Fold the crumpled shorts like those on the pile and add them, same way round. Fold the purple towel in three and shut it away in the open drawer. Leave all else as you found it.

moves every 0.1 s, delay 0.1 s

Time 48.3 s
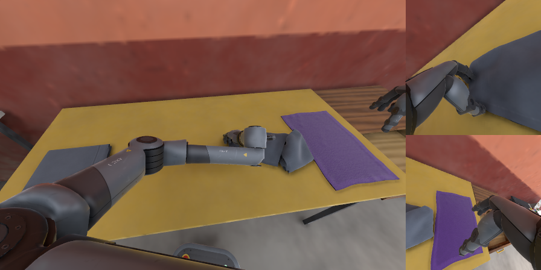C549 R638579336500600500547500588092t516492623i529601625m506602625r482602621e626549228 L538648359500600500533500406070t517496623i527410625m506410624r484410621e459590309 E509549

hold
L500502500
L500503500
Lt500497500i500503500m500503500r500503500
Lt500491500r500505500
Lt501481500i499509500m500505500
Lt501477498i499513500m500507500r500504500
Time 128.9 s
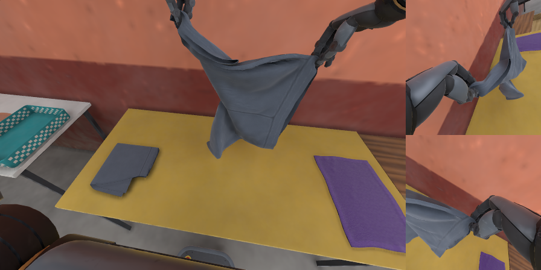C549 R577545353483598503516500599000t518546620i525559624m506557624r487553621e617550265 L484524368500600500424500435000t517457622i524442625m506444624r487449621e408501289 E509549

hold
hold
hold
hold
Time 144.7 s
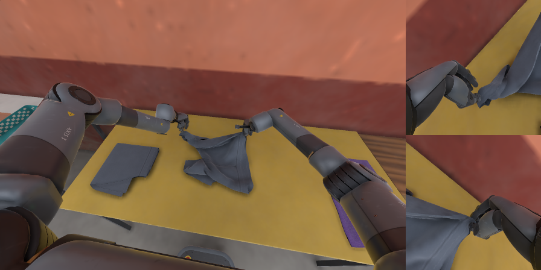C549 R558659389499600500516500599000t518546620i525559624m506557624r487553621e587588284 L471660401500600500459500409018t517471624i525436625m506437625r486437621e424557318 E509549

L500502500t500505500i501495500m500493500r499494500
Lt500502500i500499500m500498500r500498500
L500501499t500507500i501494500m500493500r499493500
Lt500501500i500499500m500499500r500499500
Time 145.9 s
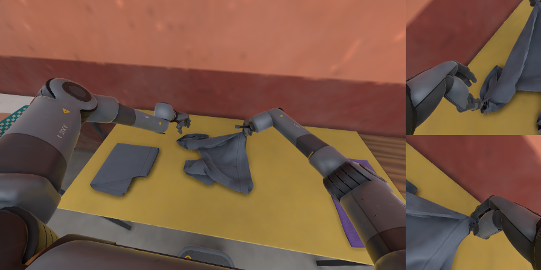C549 R558659389499600500516500599000t518546620i525559624m506557624r487553621e587588284 L472656398500600500451500413045t516484624i526422625m506422625r485422621e422552317 E509549

L505475477500509499500t500507500i501494500m500494500r499494500
L506481476500509499500t500501500i500498500m500498500r500499500
L509490476499510500500t501506500i501493500m500493500r499493500
L512498476499512500500t501509500i501491500m500491500r499491500
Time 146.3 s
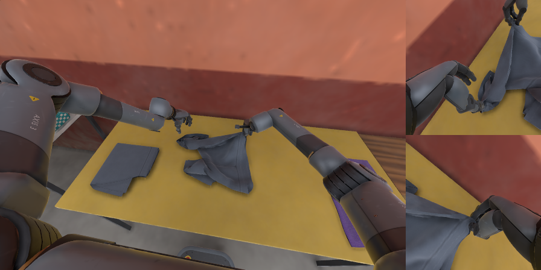C549 R558659389499600500516500599000t518546620i525559624m506557624r487553621e587588284 L474645389500600501440501420055t516489624i527418625m506417625r484417621e415542314 E509549

L516501474500513500500
L521502471500514500500
L525503469500514500500
L529504468500514500500
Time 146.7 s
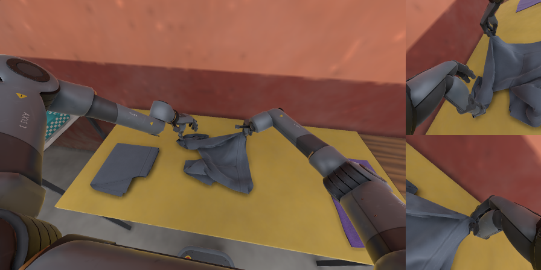C549 R558659389499600500516500599000t518546620i525559624m506557624r487553621e587588284 L481645378500600501426500433072t517497624i528409625m506409625r483409621e413540313 E509549

L532505467499514500500
L535505466499514500500
L537505466500513500500
L537506467500513500500
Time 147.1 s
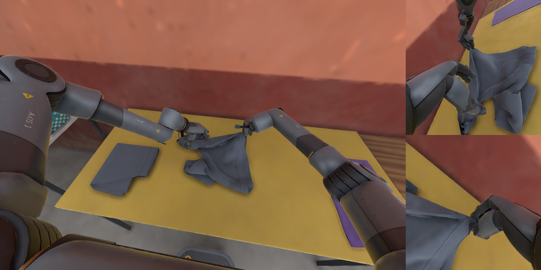C549 R558659389499600500516500599000t518546620i525559624m506557624r487553621e587588284 L494647363500600500414500450073t517498624i528409625m506409625r483409621e416541314 E509549

L536506468500514500500
L536506470500514500500
L535507472500514499500
L534507474500513499500
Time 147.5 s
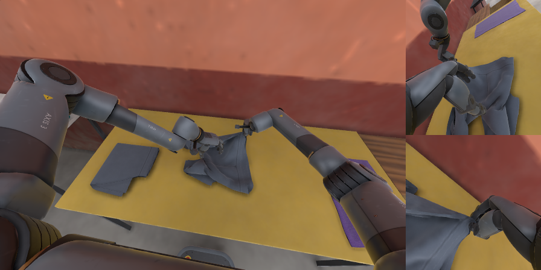C549 R558659389500600500516500599000t518546620i525559624m506557624r487553621e587588284 L510650350499600500405500468073t517498624i528409625m506409625r483409621e423544318 E509549

L531508477500511500500
L529509479500509500500
L528512480500507500500
L528515481500507500500
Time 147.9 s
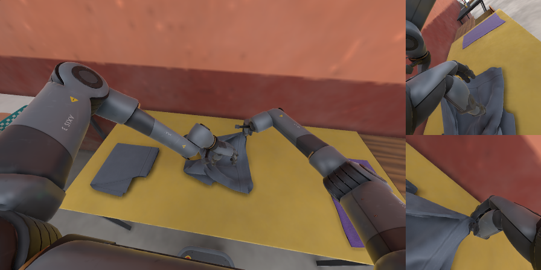C549 R558659389499600500516500599000t518546620i525559624m506557624r487553621e587588284 L524653339500600500401500485073t517498624i528409625m506409625r483409621e434547320 E509549

L528518482500507500500
L527520483500506500500
L527521485500506499500
L525521486500506499500
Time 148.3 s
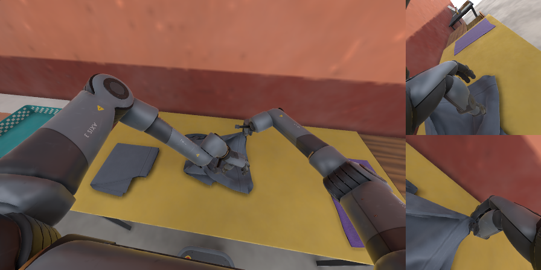C549 R558659389499600500516500599000t518546620i525559624m506557624r487553621e587588284 L536661331499600500400499495073t517498624i528409625m506409625r483409621e445554321 E509549

L523520488500505500500
L520519490500505500500
L518517491500504500500
L515515493500503500500
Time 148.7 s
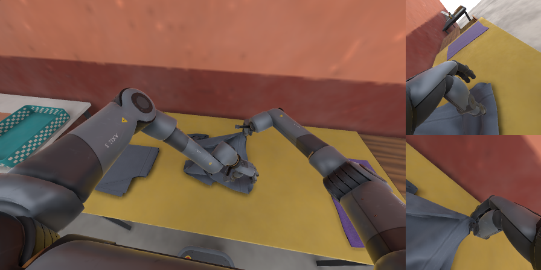C549 R558659389499600500516500599000t518546620i525559624m506557624r487553621e587588284 L546670326500600500400500504073t517498624i528409625m506409625r483409621e457562319 E509549

L512512495500503500500
L509509497
L505505498500501499500
hold
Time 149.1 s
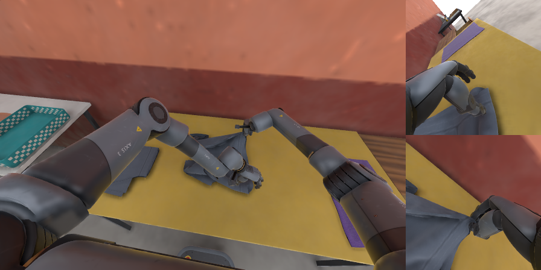C549 R558659389499600500516500599000t518546620i525559624m506557624r487553621e587588284 L552675323500600500400500508073t517498624i528409625m506409625r483409621e464566317 E509549

hold
hold
L500507499
L501514499
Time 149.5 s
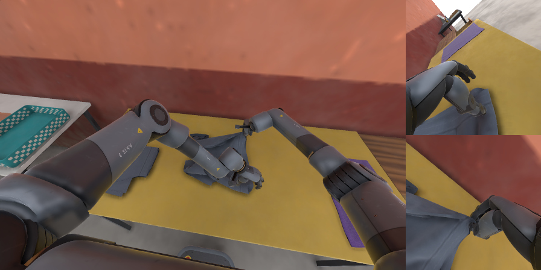C549 R558659389499600500516500599000t518546620i525559624m506557624r487553621e587588284 L552676323500600500400500508073t517498624i528409625m506409625r483409621e464567317 E509549

L501519498501500501500
L501521498
L501520498
L501516498
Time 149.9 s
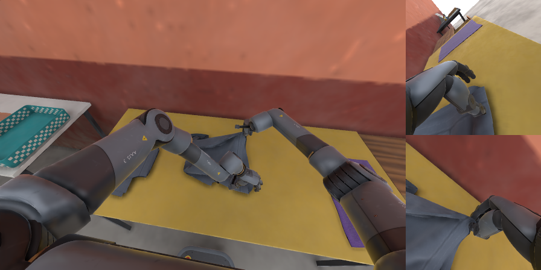C549 R558659389499600500516500599000t518546620i525559624m506557624r487553621e587588284 L552683323499600500400499508073t517498624i528409625m506409625r483409621e466573314 E509549

L500509499
hold
hold
L500500500
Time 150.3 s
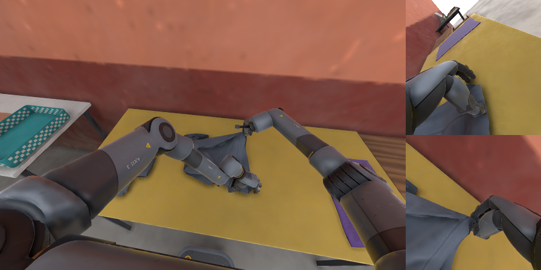C549 R558659389499600500516500599000t518546620i525559624m506557624r487553621e587588284 L553688322500600500400500508073t517498624i528409625m506409625r483409621e467577313 E509549

hold
L500502500
L500505500
L500506500
L500505500
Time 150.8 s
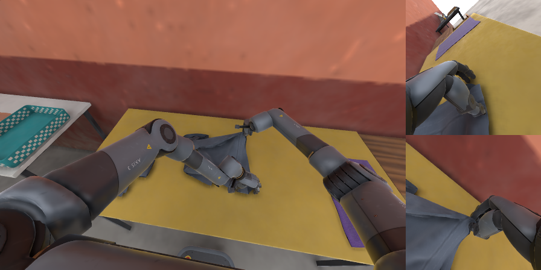C549 R558659389499600500516500599000t518546620i525559624m506557624r487553621e587588284 L553689322499600500400499508073t517498624i528409625m506409625r483409621e468578312 E509549

L500505500
L500506500
L500506499
L500500500
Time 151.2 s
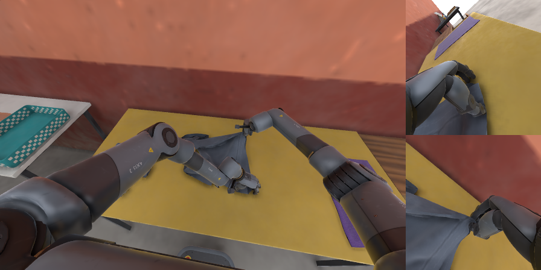C549 R558659389499600500516500599000t518546620i525559624m506557624r487553621e587588284 L553691322500600501400500508073t517499624i528409625m506409625r483409621e469580311 E509549

Lt500499500m500499500
L500500500
hold
hold
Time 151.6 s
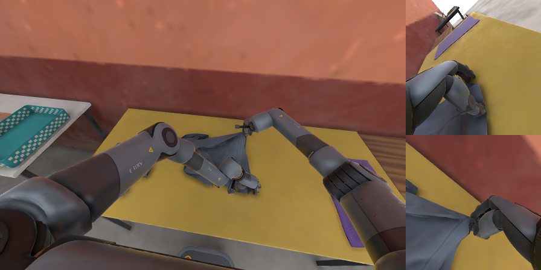C549 R558659389499600500516500599000t518546620i525559624m506557624r487553621e586588284 L553691322499600500400499508073t517498624i528409625m506408625r483409621e468580311 E509549

hold
hold
hold
L500502500t500499499
hold
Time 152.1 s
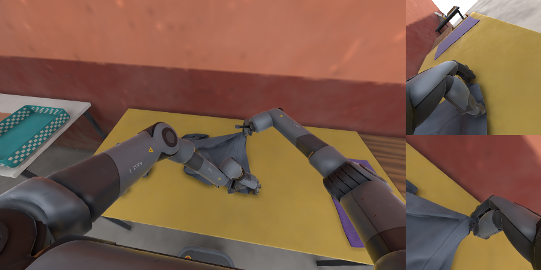C549 R558659389499600500516500599000t518546620i525559624m506557624r487553621e587588284 L553691322499600501400499508073t517498624i528409625m506408625r483409621e469580311 E509549

L499503499
Lt500495500i500503500m500502500r500505500
Lt500486501i499507500m500504500r501507500
Lt501479500i499511500m500507500
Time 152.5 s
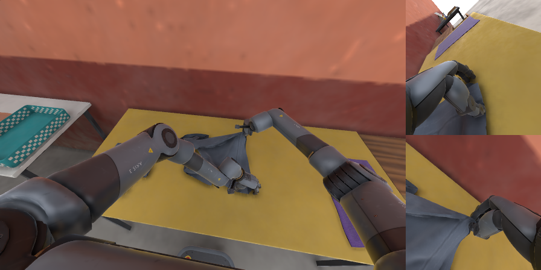C549 R558659389499600500516500599000t518546620i525559624m506557624r487553621e587588285 L553692322500600501400500508071t517496623i527410625m506408624r484411621e468580311 E509549

L500502500t501484500i499508500r500504500
Lt502485499i499508500m500507500r500505500
Lt501492499m500507500r501508500
Lt501496500m500505500r501506500
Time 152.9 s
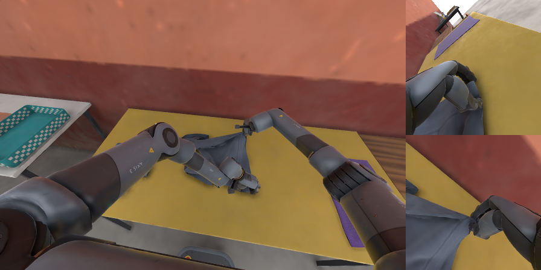C549 R558659389499600500516500599000t518546620i525559624m506557624r487553621e587588285 L553691322499600501400499508045t517480623i526421625m506417624r484418621e469580311 E509549

Lt500503500i500499500m500501500r500501500
Lt500509501i500496500m500498500r500496500
Lt500510501i500495500m500497500r500495500
L499502500t500510500
Lt501509500
